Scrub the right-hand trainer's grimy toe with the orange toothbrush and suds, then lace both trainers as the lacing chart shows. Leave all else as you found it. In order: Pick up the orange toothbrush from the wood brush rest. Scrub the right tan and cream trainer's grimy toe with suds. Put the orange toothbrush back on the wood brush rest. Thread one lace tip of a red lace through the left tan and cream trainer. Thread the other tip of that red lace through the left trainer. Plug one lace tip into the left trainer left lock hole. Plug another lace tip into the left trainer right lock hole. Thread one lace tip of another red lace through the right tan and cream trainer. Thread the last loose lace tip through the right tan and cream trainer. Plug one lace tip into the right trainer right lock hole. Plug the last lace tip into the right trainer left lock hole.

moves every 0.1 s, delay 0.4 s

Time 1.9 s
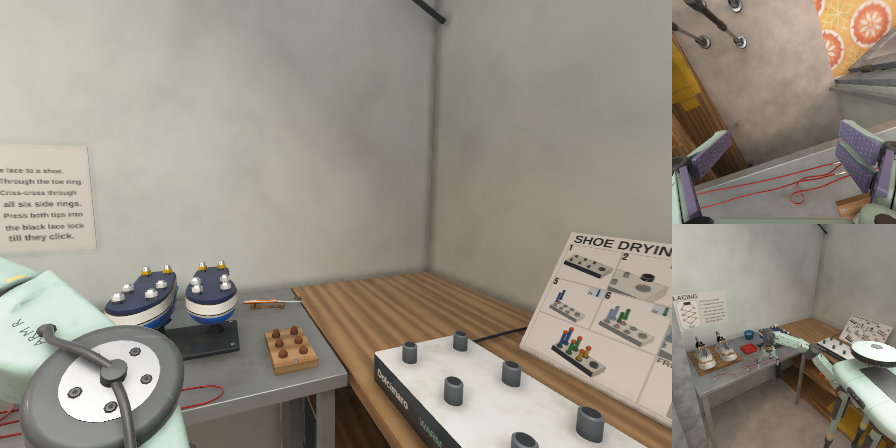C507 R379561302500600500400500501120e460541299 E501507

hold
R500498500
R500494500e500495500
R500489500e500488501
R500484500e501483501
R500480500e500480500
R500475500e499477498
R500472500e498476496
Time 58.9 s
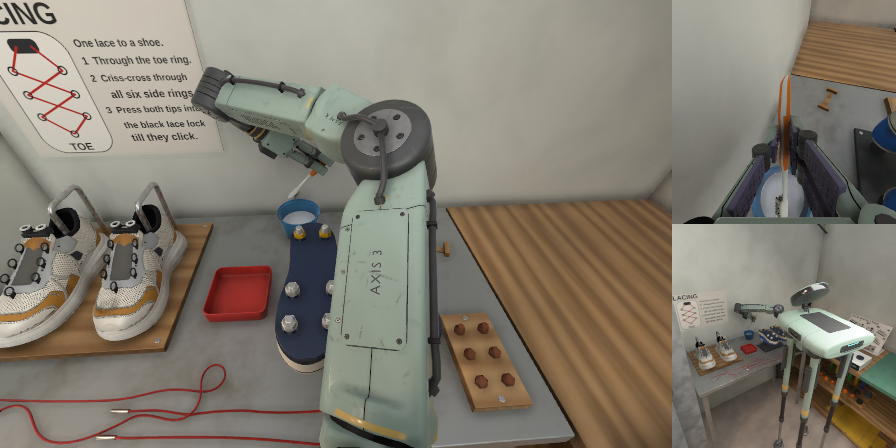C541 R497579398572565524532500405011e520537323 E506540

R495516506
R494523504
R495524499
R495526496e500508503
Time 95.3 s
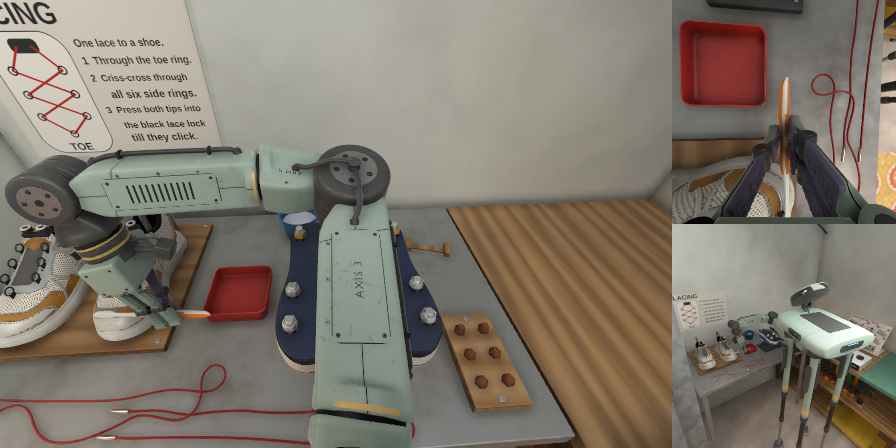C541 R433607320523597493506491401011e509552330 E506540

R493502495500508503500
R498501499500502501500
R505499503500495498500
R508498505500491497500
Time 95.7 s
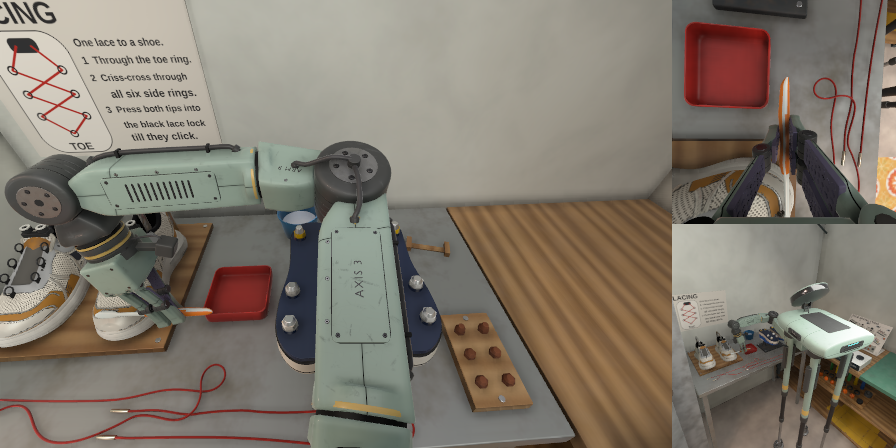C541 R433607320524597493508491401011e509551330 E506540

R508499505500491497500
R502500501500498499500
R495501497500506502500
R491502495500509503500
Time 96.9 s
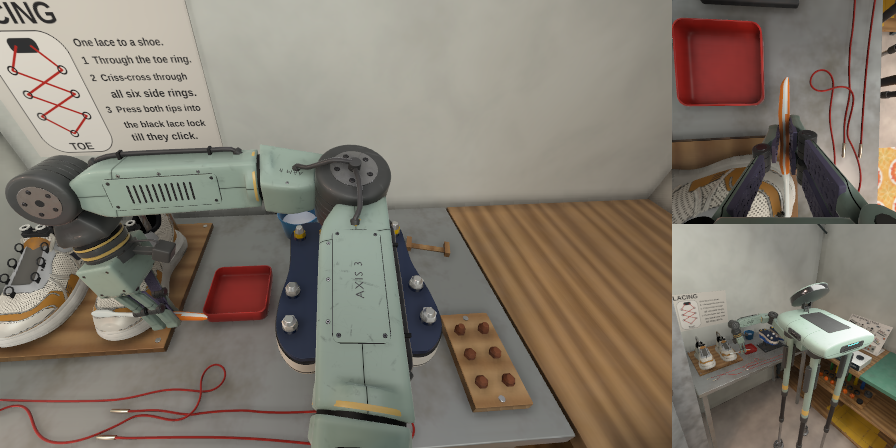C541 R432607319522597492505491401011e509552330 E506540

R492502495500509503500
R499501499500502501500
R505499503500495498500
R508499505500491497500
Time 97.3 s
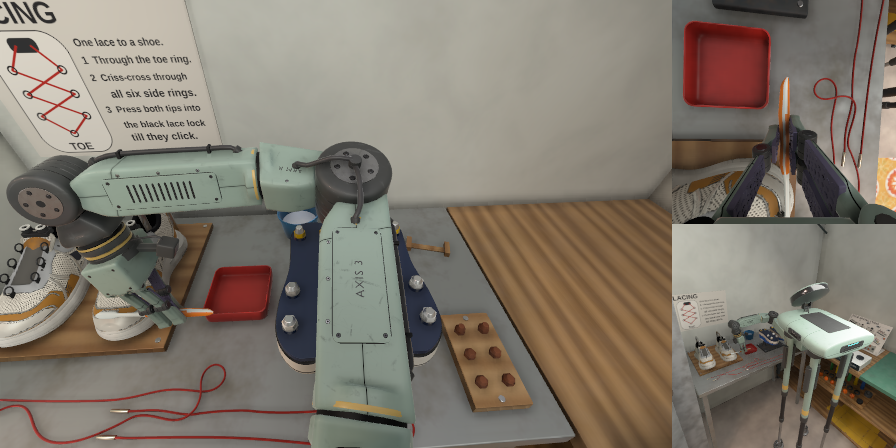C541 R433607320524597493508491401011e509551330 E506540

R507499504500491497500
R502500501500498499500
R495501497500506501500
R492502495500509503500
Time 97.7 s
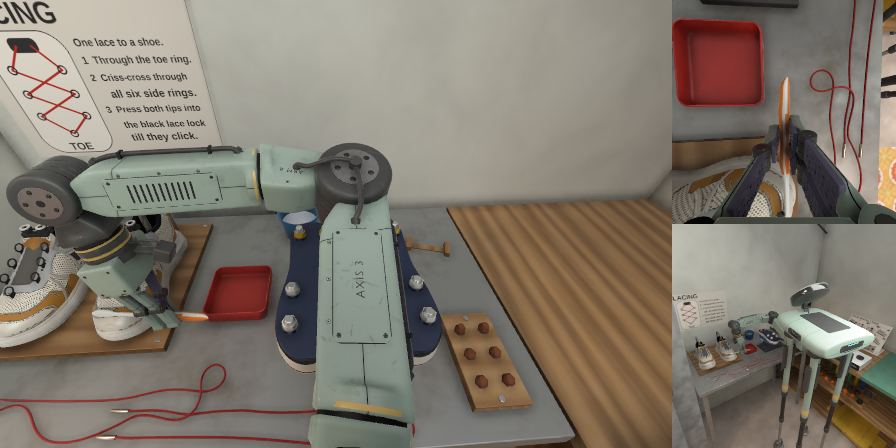C541 R433607319522597492505491401011e509552330 E506540

R492501496500508503500
R498500499500502501500
R505499503500495498500
R509499505500491497500e501496499
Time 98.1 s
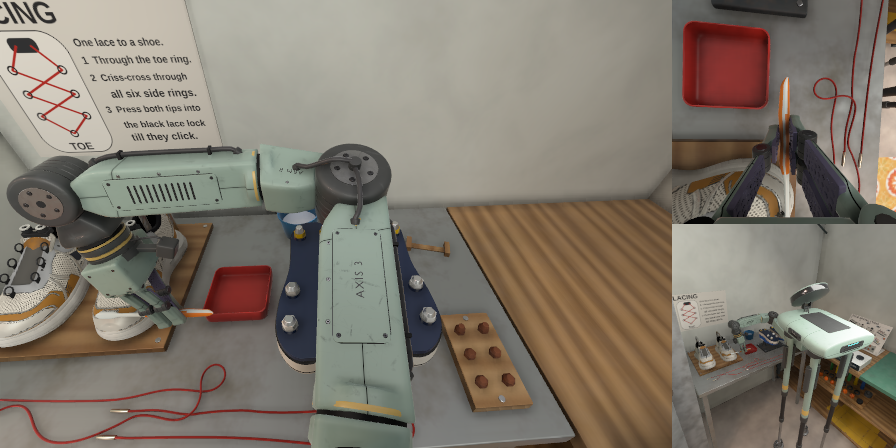C541 R433607320524597493508491401011e509552330 E506540

R508499505500492497500
R501500501500498499500
R495499497500505502500
R493490498
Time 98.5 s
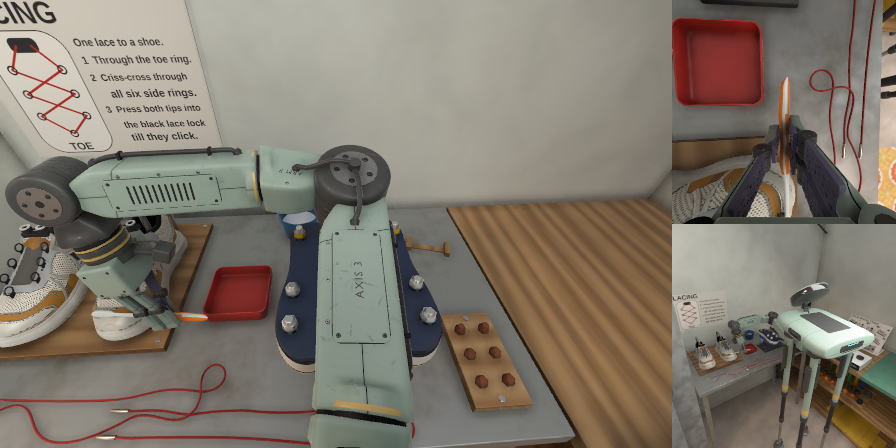C541 R433607319523597492505491401011e509552330 E506540

R492481501501502501500
R486479498504500502500
R478483492508500503500e483482494
R471489487513500505500
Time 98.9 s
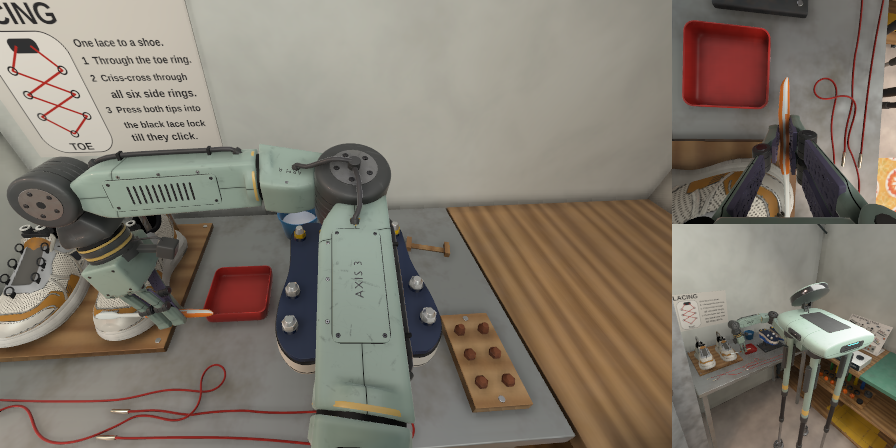C541 R434607320525597493510491401011e509552330 E506540

R467494483515499506500
R467496482515499506500
R466496482516499506500
R465496482516499507500
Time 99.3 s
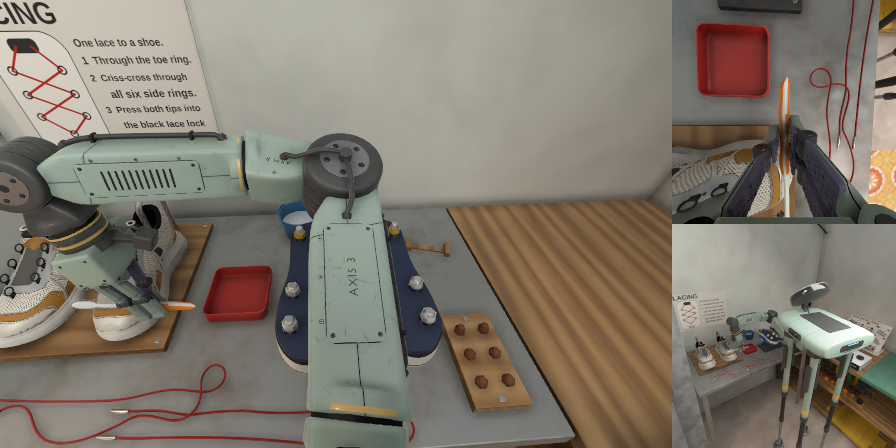C541 R427599319521598499507497400011e504547328 E506540

R468497483514499507500e469499492
R481498489509499504500e480505497
R494499496503500502500
hold
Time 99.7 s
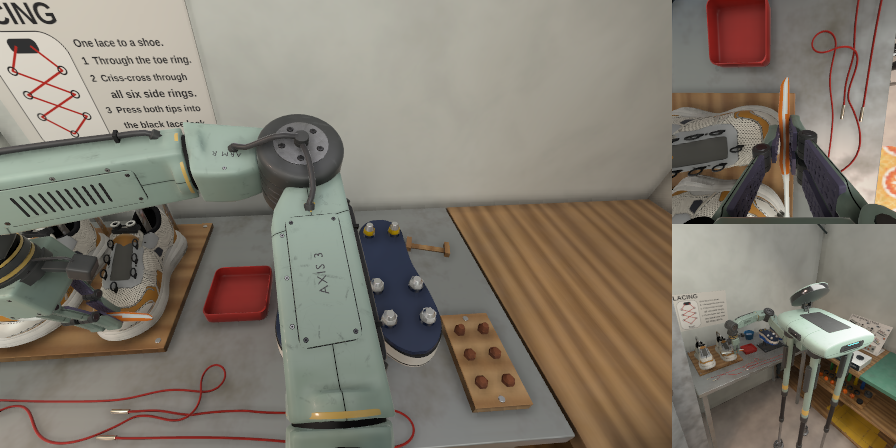C541 R413597311513597521507521402011e492540324 E506540

hold
R515488509498508503500
R531476518496517506500
R539475527495522508500
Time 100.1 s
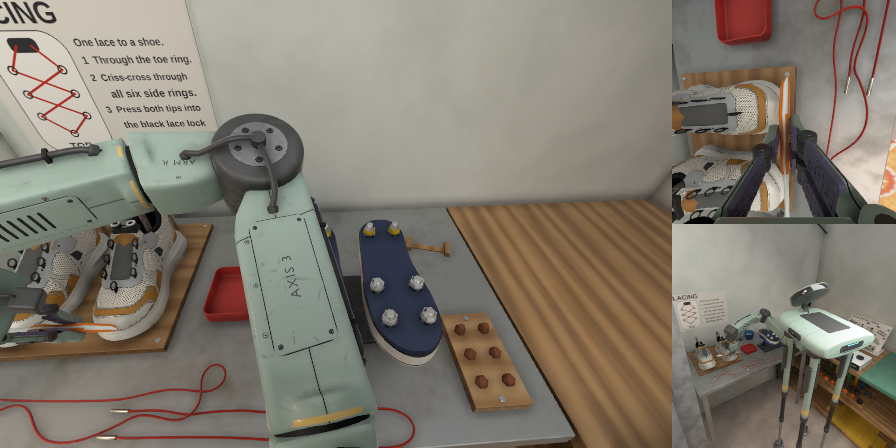C541 R404596306507594535506534406011e483540322 E506540

R539481534496525509500e552496503
R538490541497529509500e552499501
R538496545498530509500e548504500
R538499549499531509500e547507499
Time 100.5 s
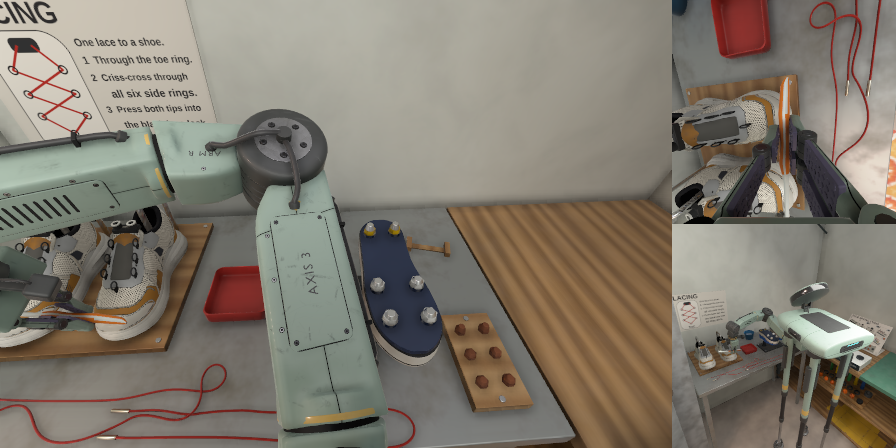C541 R409593309506594532497533406011e492539324 E506540

R537500548499530509500e542508497
R537501548498531509500e538508495
R537500548498531508500e534508494
R537500547498531508500e529507494
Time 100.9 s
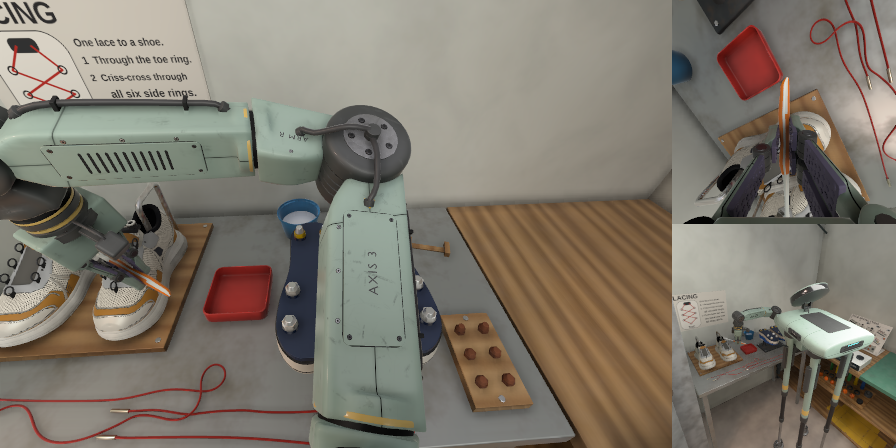C541 R427586327503597525452523416011e514539325 E506540

R538500547498531508500e527507494
R541500543498531508500e525506493
R545501540497533507500e526506491
R549501534497534507500e527505489
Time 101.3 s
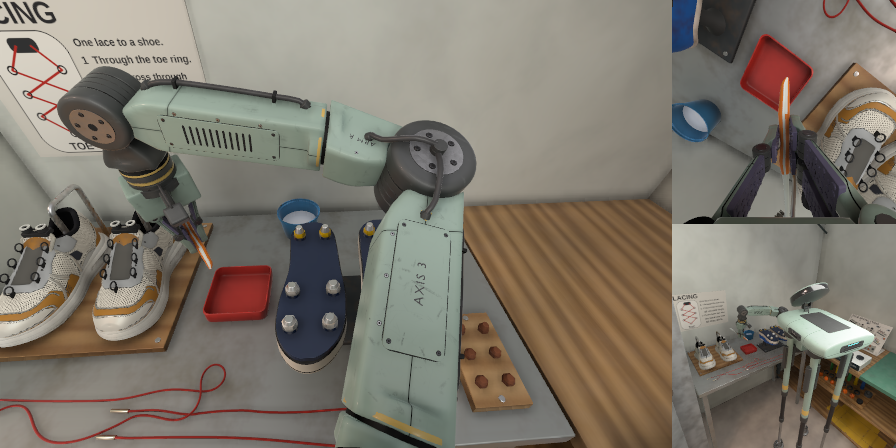C541 R441586345501598521420513441011e530542323 E506540

R553501530497534507500e529505487
R555502522497533506500e529505485
R558503517496533506500e530506483
R559503511496532506500e531504480
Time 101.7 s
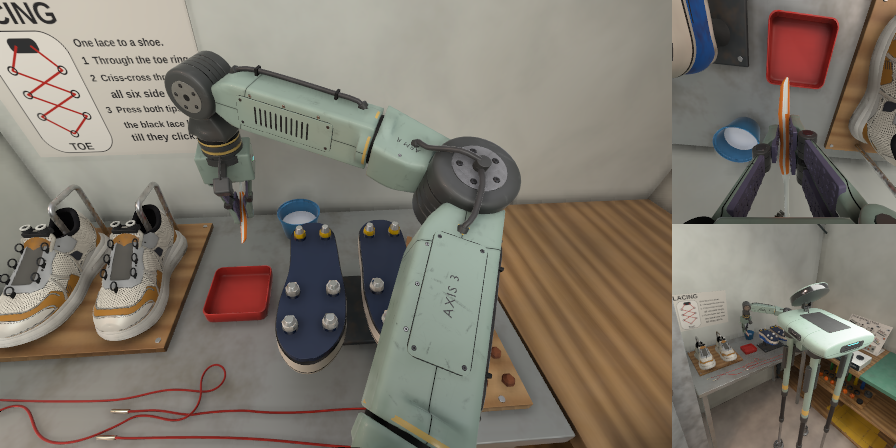C541 R461586366498599516400500490011e542546320 E506540

R560502507496531505500e530502478
R560502504495531504500e527502477
R561502504495531504500e524503478
R561502504495531504500e522503479
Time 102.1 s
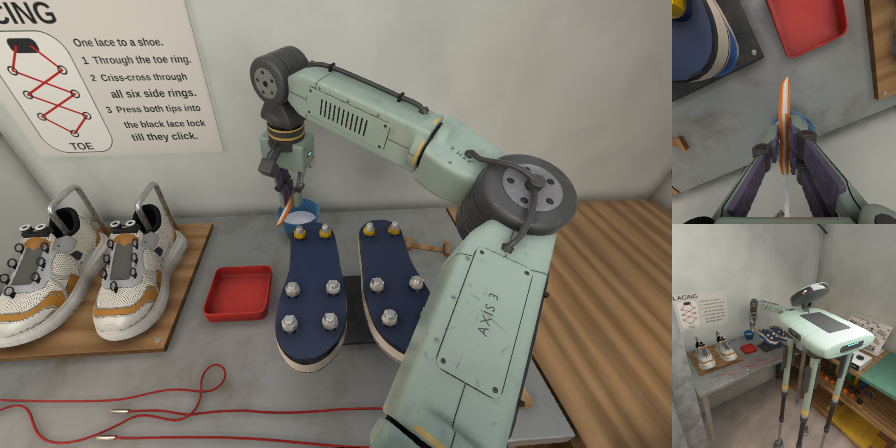C541 R484587377495599513409491540011e555548313 E506540

R560503503495531503500e519503481
R560503503495530503500e515502484
R560504504495530503500e513503485
R555510502495529503500e511503488
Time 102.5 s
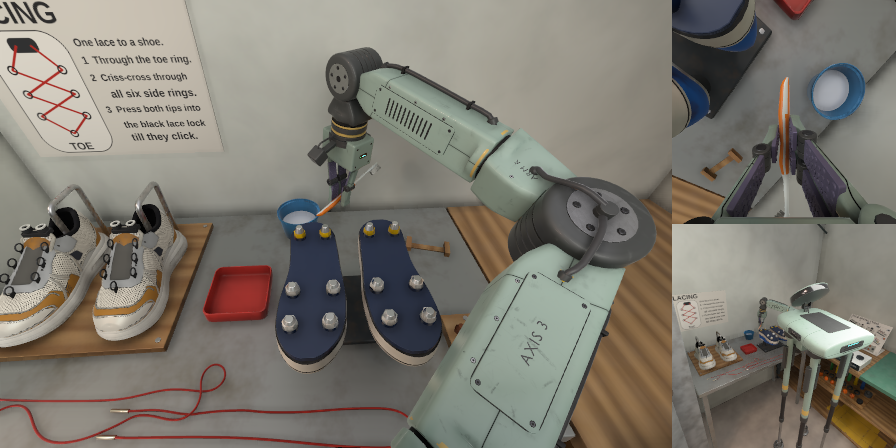C541 R510588379493599509438489577011e567549304 E506540

R550519500495527502500
R538528498497520501500
R527534496498515501500
R519537495499512502500e512516489
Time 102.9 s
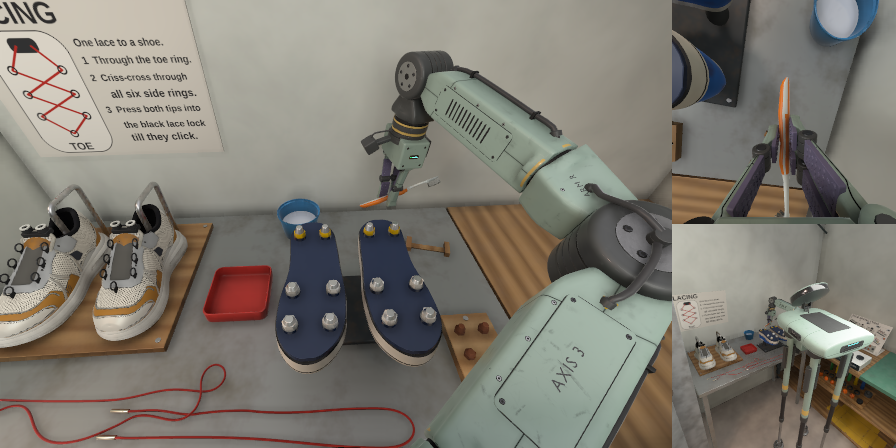C541 R537589381490599505479493598011e574551296 E506540

R516536494499510502500
R510523496499506501500
hold
R500500500
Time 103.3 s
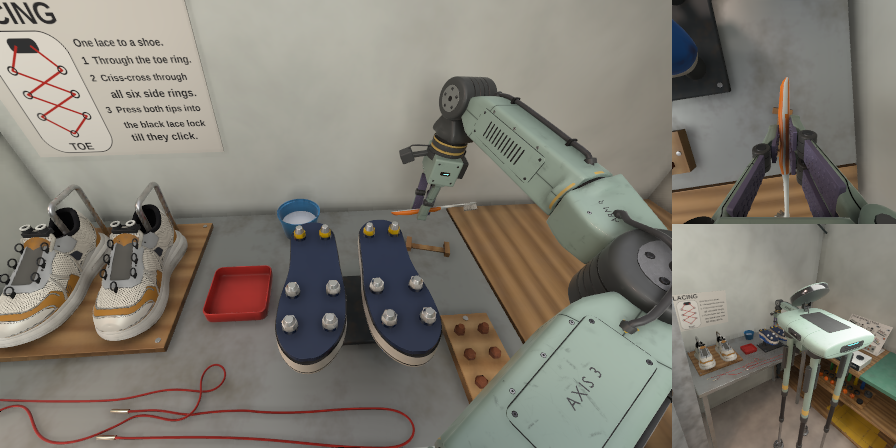C541 R554600380488599503512499599011e579556291 E506540

hold
R500502500
R500512500500501500500
R500522501500502500500
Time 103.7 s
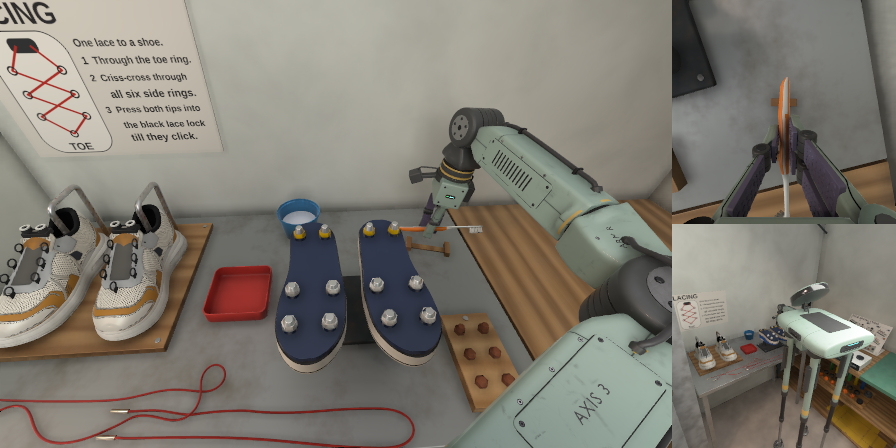C541 R558610378486599503521500598011e582561288 E506540

R501520501
R500512500
R500508499
R500508500500500500510
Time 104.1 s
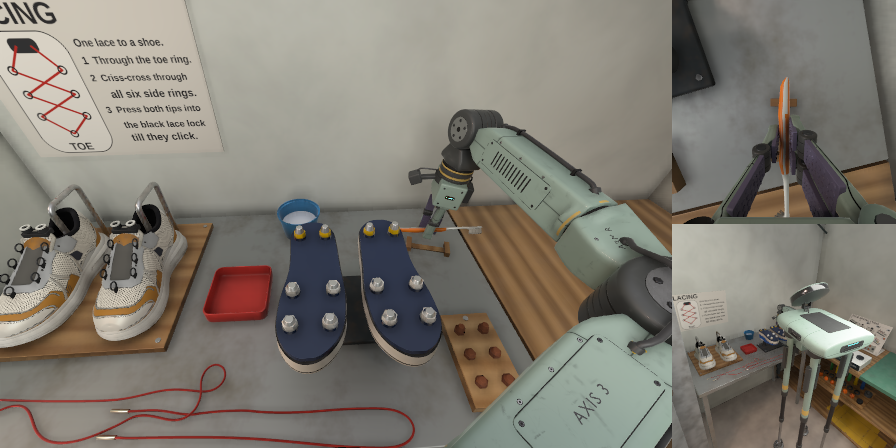C541 R558612378487599503522500598011e583562288 E506540

R500506500500500500506
hold
hold
R500499500500500500515
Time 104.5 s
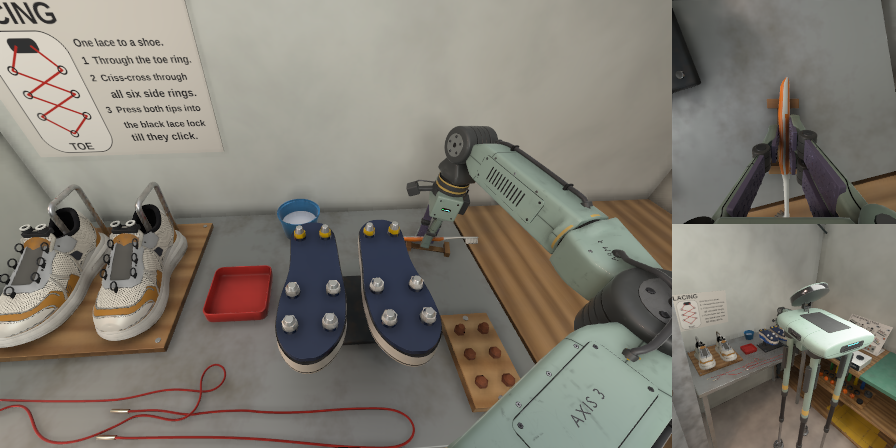C541 R558619378486599503523500597011e583566288 E506540

hold
hold
hold
hold
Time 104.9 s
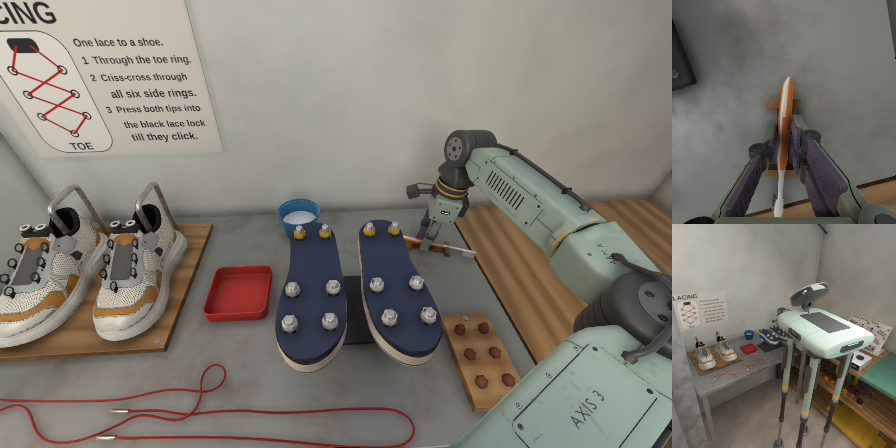C541 R558620378486599503523500597017e584567288 E506540

hold
hold
hold
R502488500500500500504
